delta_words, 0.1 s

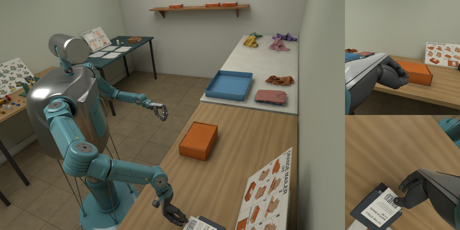R -39 843 501, 72 58 -39, -51 82 27, 26, tips 15 26 124, 21 67 125, 4 68 125. L -134 791 1160, 28 59 -76, -95 29 -12, 0, tips 15 -41 123, 22 -50 125, 4 -49 125. Base. Camera 1686, -5 55 83, 100 9 0

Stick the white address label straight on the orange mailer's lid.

R right 15 down 4 near 7 tipaway 0t500501500i500501500m500500500 L right 0t501497499i500502499m500500500
